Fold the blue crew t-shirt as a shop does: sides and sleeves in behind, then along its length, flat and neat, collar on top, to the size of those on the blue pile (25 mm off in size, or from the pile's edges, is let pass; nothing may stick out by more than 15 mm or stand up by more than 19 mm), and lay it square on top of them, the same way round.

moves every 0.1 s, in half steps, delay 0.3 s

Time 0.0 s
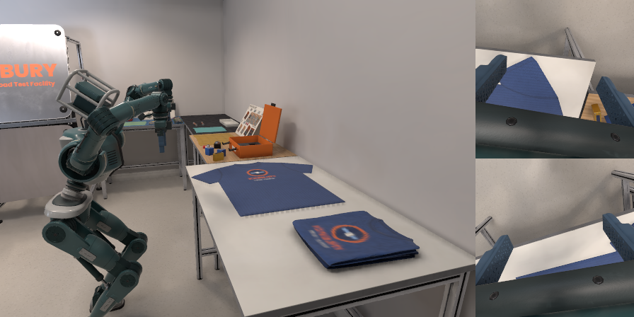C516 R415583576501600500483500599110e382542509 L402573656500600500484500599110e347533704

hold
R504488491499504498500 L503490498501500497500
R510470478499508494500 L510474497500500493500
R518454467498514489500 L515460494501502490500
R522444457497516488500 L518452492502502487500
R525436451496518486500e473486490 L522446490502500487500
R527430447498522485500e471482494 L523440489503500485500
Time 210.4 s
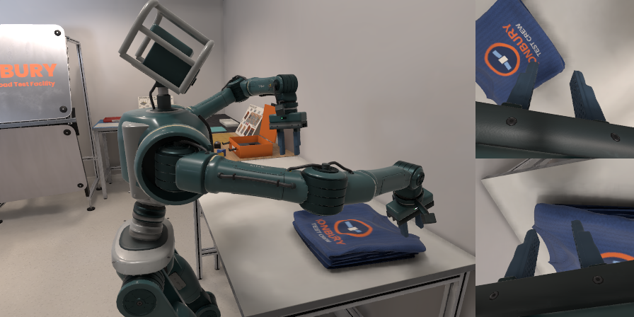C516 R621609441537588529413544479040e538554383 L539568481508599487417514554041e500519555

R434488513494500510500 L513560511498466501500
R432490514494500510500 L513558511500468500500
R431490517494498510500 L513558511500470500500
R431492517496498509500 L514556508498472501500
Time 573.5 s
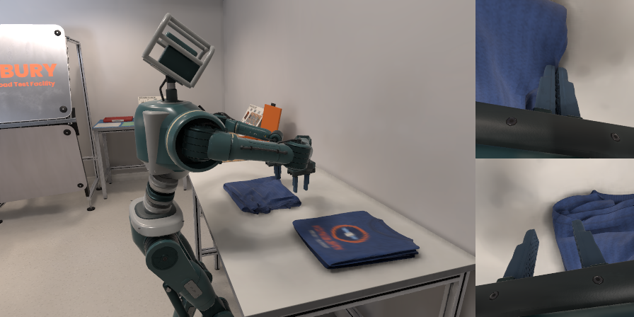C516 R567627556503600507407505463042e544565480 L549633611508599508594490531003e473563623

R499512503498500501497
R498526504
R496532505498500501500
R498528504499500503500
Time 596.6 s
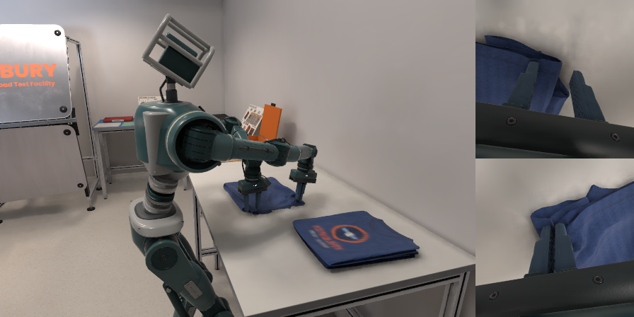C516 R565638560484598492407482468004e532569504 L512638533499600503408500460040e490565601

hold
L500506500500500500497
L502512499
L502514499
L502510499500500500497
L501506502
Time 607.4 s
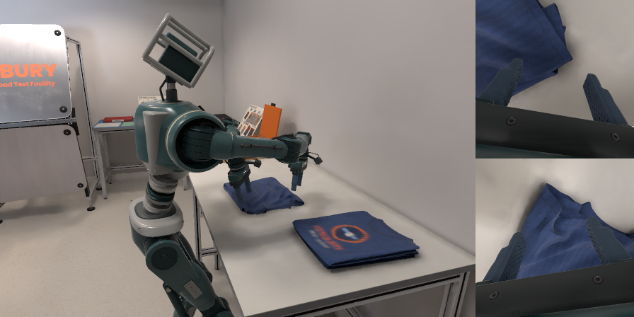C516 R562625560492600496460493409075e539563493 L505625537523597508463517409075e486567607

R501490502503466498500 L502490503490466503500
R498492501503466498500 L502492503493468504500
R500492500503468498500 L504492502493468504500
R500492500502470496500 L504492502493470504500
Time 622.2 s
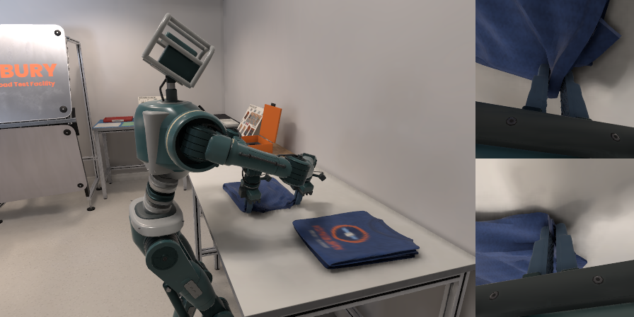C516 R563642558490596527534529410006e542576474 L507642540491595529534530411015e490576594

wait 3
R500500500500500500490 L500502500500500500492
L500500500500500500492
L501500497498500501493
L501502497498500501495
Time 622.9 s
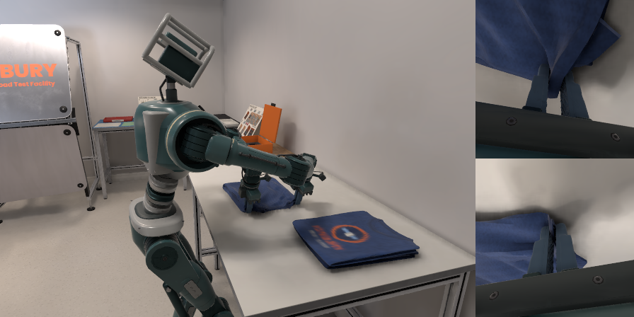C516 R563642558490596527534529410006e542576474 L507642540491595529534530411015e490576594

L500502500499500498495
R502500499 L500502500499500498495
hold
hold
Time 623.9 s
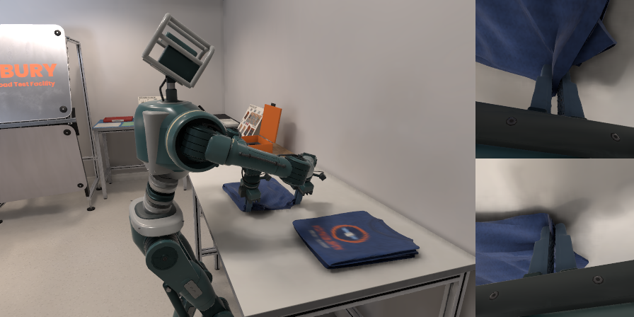C516 R564641558490596527534529410004e542575473 L507641540492595529534530411008e490576594

R499476503 L498476501e507474505
R499476503 L499478503e507472505
R499478503 L499480503e506472503
R499484503 L501482502
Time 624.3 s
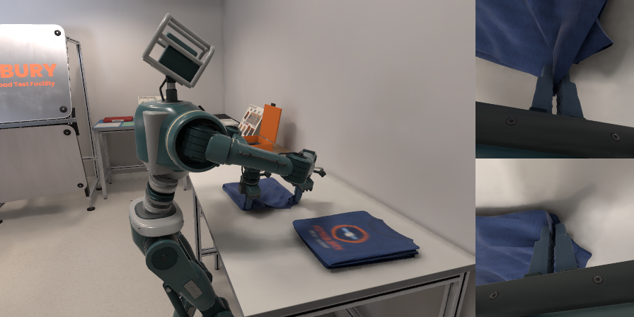C516 R563637558490596527534528410004e543574473 L507637540492595528534530411007e490573595

R501488502 L500486500
R500492500 L500492500
R500496500 L500496500
hold
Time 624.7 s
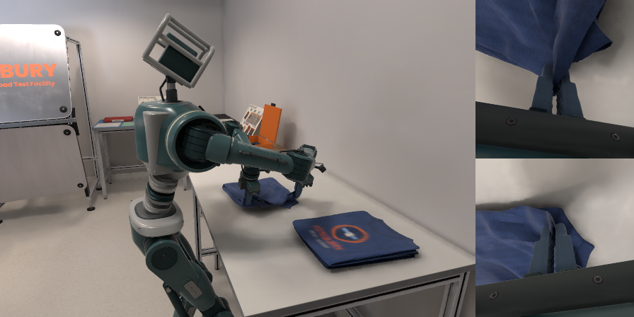C516 R563632559490596527534528410004e544571473 L507633541492596528534530411007e492568596

hold
hold
R499504503 L500504500
R498508504501498502500 L500508500
R498514504503498501500 L500512500
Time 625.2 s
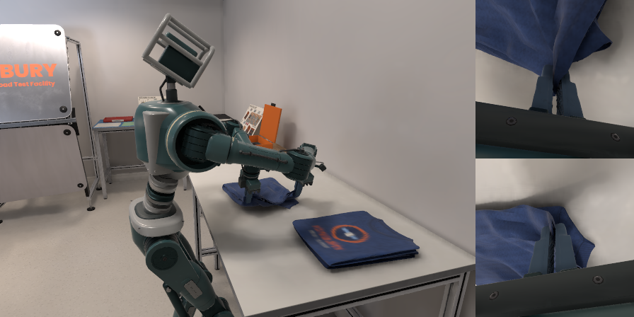C516 R563631559490596527534529410004e544571473 L507631541492596528534530411007e492567596

R499514505504498500500 L500514500
R497516506505498501500 L499514498
R495518507 L500514500
R497516506504498502500 L500514500
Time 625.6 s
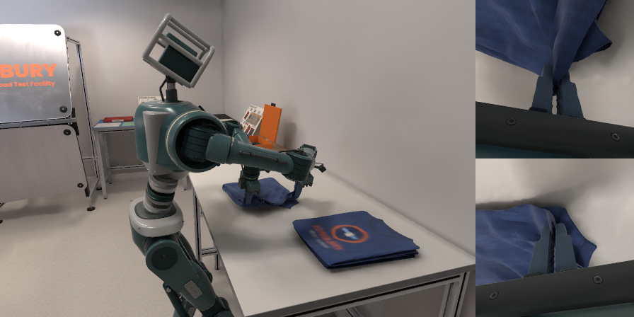C516 R563633559489596527535529411004e543572474 L507633541492595528534530411007e491568596

R497514506504498500500 L500514500
R497512506504498500500 L500512500
R498512504 L500508500
L500504500
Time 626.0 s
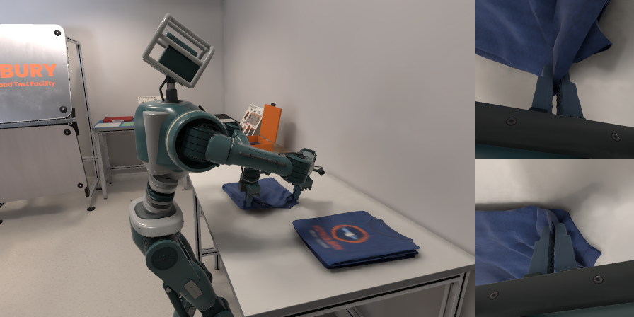C516 R562637561488595530536532412004e543574474 L507636541492596528534529411007e491570596

L500502500
hold
hold
R500498500501500502540
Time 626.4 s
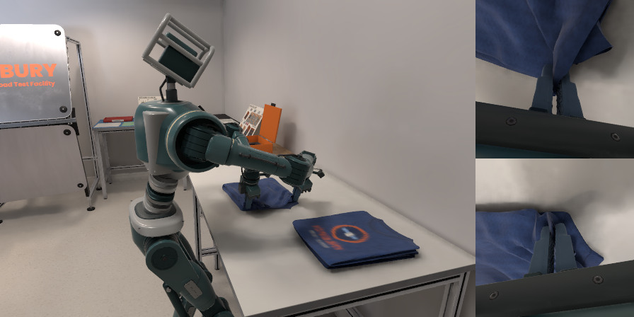C516 R562639562488594532537534413004e542576474 L507638540492596528534530411007e491570596

R500494500501500502540
R502494499500500500540
R501494497500500500540
R501496495497500499535
R501496495496500498500
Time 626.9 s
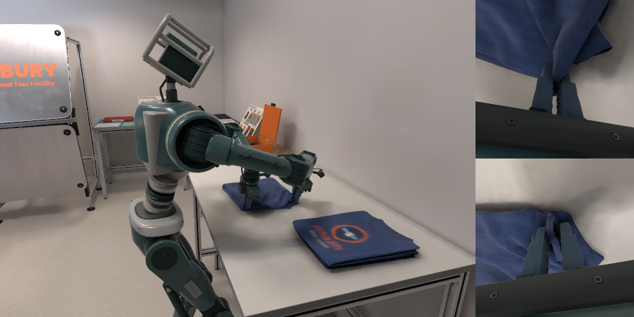C516 R562638562487594532536535414020e542576474 L507638540492596528534530411007e491571596

R501496495494500497500
R503498494491498496500
R503498494488498495500
R504498491485498495500
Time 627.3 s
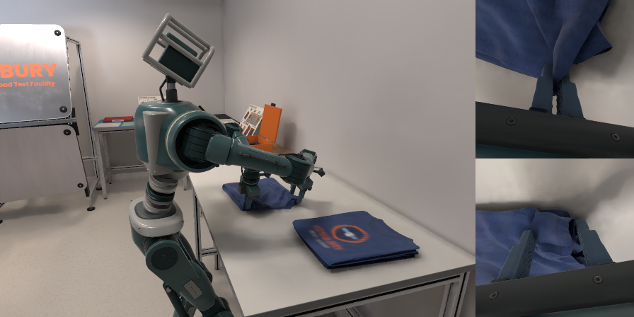C516 R562637561488594531537533413056e542575474 L507638540492596528534530411007e491570596

R503498489483498494500
R503498489482498492500
R503498494
hold
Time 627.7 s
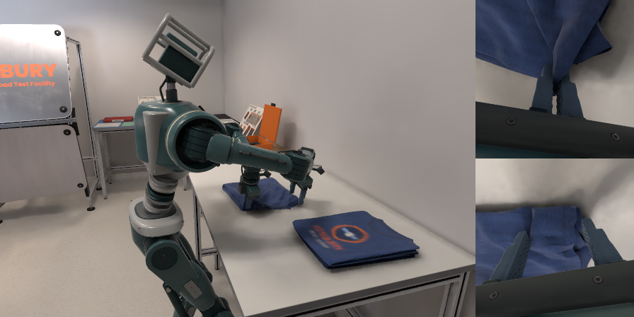C516 R563636559491597522539524411064e543572476 L507638541492596528534530411007e491570596

R502500499498500501500
R500500500
hold
hold
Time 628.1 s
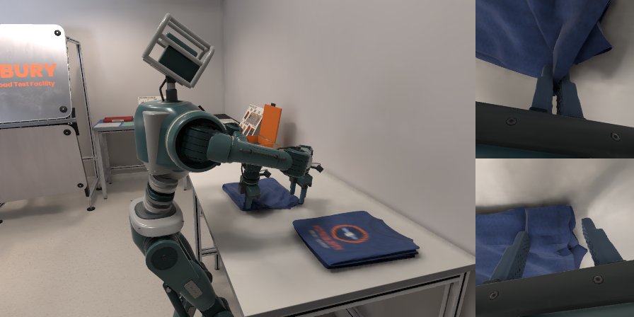C516 R563636558494599514540515410064e543570479 L507638541492596528534530411007e491570596

hold
R500506500
R498510501
R498514501499500498500
R501516502
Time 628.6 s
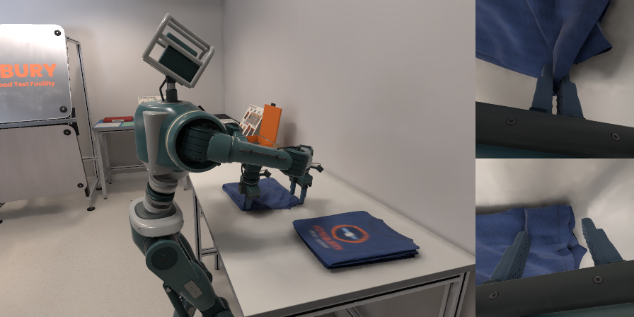C516 R563636558494599514540515410064e543571480 L507638540492596528534530411007e491570596

R501518502497500499500
R499518503
R498514501
R500512500499500498500
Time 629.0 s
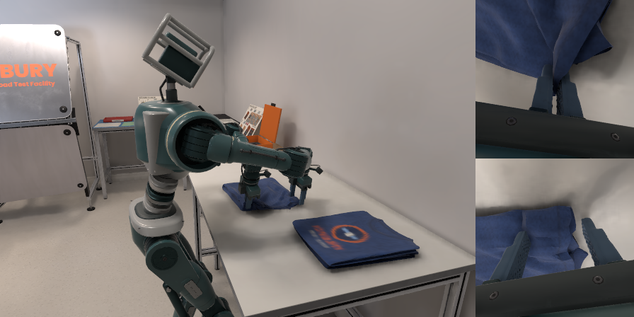C516 R563639558494599513540514410064e542572480 L507638540492596528534530411007e491570596

hold
hold
hold
hold
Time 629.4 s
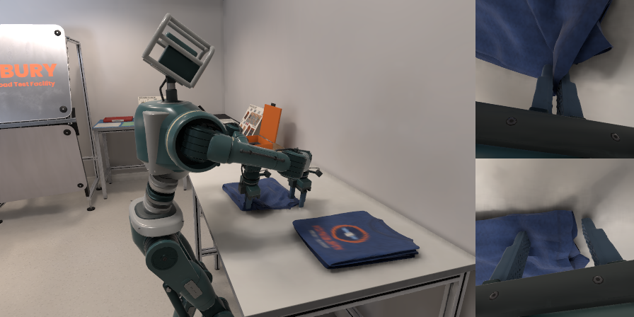C516 R563642558495599512540513409064e541573482 L507638540492596528534530411007e491570596

R501502502500500500497
R499502503
R498500504501500502497
hold
R499502503501500502497
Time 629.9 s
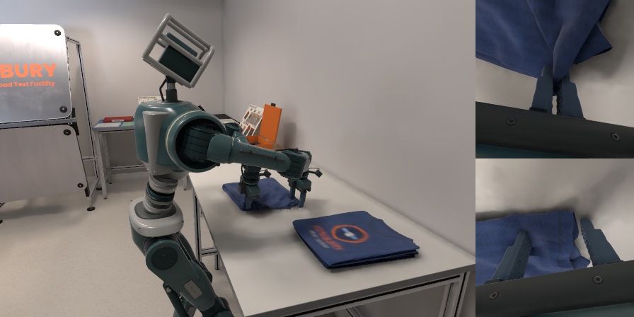C516 R563642558495599512540513409061e541573482 L507638540492596528534530411007e491570596

hold
R499500503502500499497
R499500503
R499502503503500501497
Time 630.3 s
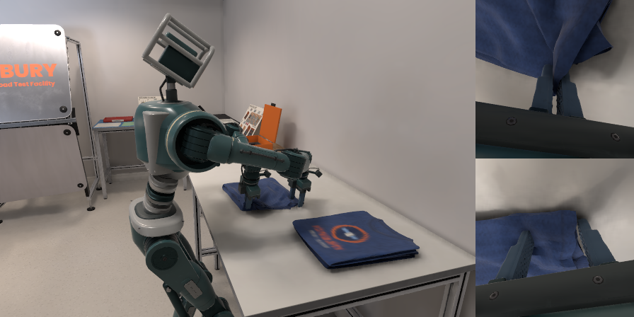C516 R563642559494599513540514410055e541573482 L507638540492596528534530411007e491570596

R498502504
R499500503501500502497
R498500504501500502500
R499502503503500501497
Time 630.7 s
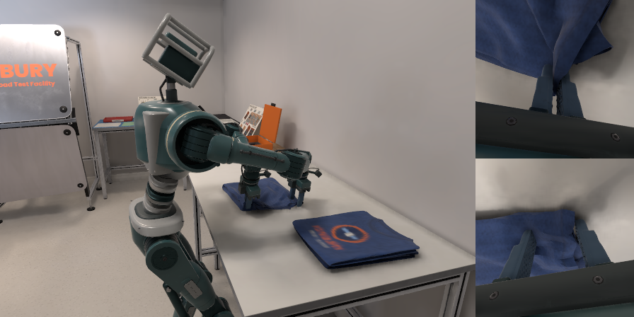C516 R562642560494599514540516410049e541573482 L507638540492596528534530411007e491570596

R499502503
R499500503503500501497
hold
R499500503503500501497
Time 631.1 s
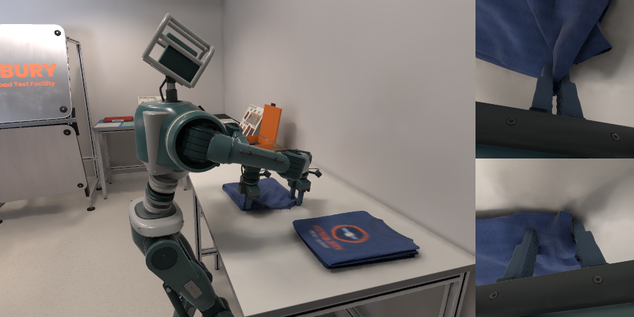C516 R562642560493598516540517410043e541574482 L507638540492596528534530411007e491570596

R498500504504500502500
R499502503504500502497
R499502503
R499500503503500501497
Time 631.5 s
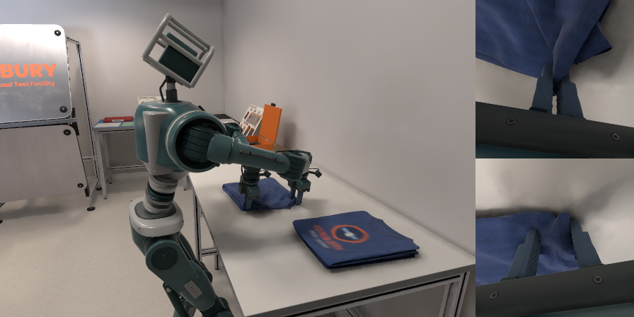C516 R562642561492598518540519411037e541574481 L507638540492596528534530411007e491570596

R499500503505500501500
R499502503
R499502503504500502500
hold
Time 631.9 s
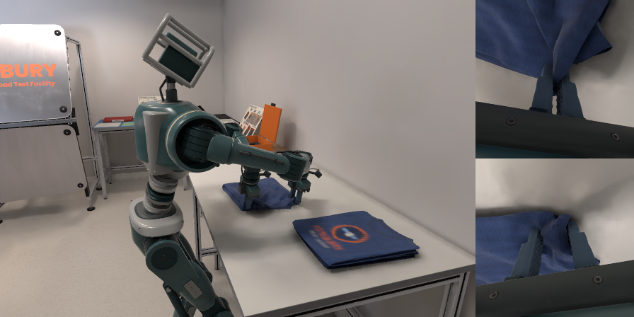C516 R562642561491597521540523411031e541575480 L507638541492596528534529411007e491570596

hold
R498502501503500501497
hold
R499502503504500502497
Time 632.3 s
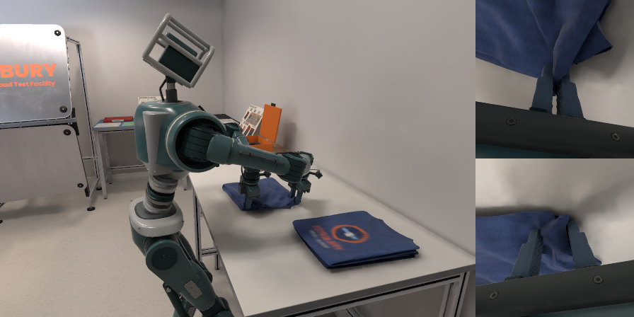C516 R561642562490597523540525412031e541575480 L507638540492596528534530411007e491570596

R498500504504500502500
R498500504503502501497
hold
R499502503501500502497
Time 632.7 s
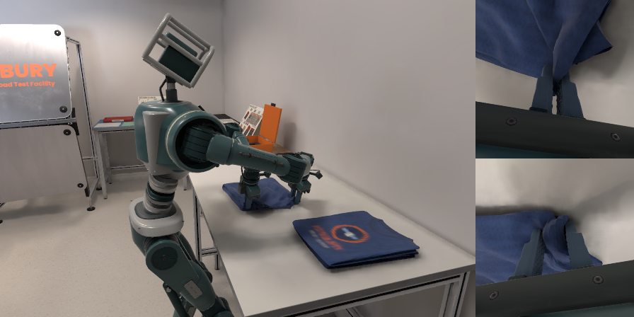C516 R561642562489596525539528412026e541576479 L507638540492596528534530411007e491570596

R500502504
R500500504500500500497
R498500504
R498502504500500500497
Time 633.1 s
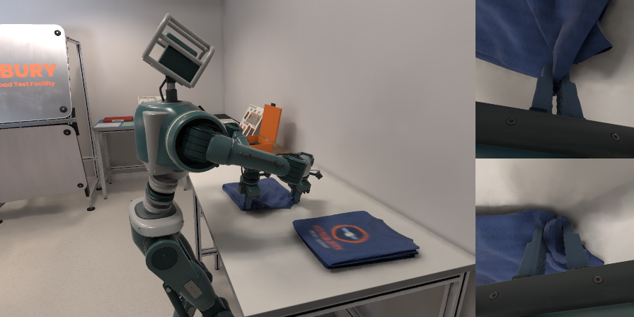C516 R561642563488596526539529412021e541576479 L507638540492596528534530411007e491570596

hold
R499500503500500500497
hold
R499502503500500500497
